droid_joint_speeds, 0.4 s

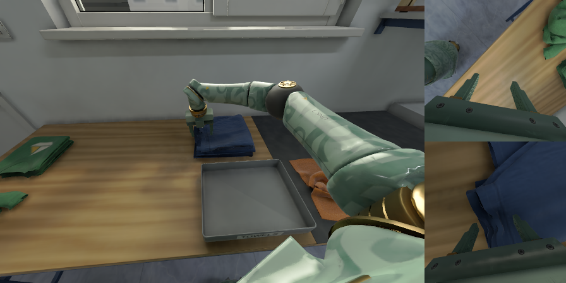R joints 99 30 -100 64 -124 96 32, 636 -261 72, 10 -11 -99, -44 -90 6, 75. L joints 71 60 -47 120 129 -137 19, 459 309 166, 18 2 -98, 98 13 18, 70. Torso joints 288. Base. Head -30 42. Camera 159 -42 490, 64 -37 -67, -50 -87 0

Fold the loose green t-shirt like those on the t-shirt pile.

[0.18, 0.04, -0.02, 0.11, 0.02, 0.17, -0.04, 0.32, 0.00, 0.00, 0.00, 0.00, 0.00, 0.00, 0.00, 0.37, 0.000, 0.000, 0.000, 0.000, 0.00, 0.00]
